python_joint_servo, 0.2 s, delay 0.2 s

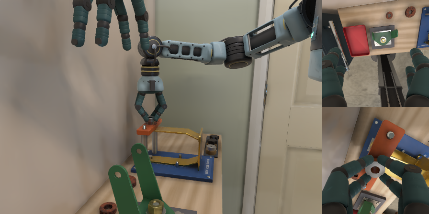R joints 62 40 -64 86 -112 95 8, 528 -216 165, 0 0 -100, -84 -54 0, 5, tips 19 -10 129, 19 11 130, -19 15 130, -19 -15 130. L joints 111 43 -91 107 -71 98 -25, 428 142 378, 0 0 -100, 0 -100 0, 112, tips 19 66 131, 19 -66 131, -19 -66 131, -19 66 131. Torso joints 831. Base. Camera 227 471 349, 35 -91 -20, -93 -36 1
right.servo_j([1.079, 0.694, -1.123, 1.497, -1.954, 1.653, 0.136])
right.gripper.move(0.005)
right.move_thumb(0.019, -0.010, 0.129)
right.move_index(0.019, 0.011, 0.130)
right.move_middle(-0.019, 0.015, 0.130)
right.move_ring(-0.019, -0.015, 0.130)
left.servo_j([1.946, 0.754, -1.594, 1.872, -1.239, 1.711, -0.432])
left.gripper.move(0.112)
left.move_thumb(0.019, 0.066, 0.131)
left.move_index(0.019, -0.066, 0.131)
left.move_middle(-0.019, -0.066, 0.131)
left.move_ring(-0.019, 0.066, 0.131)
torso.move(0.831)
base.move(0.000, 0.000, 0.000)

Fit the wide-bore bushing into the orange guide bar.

right.servo_j([1.074, 0.691, -1.144, 1.483, -1.955, 1.628, 0.002])
right.gripper.move(0.000)
right.move_thumb(0.018, -0.004, 0.127)
right.move_index(0.019, 0.000, 0.125)
right.move_middle(-0.019, 0.001, 0.125)
right.move_ring(-0.019, -0.003, 0.125)
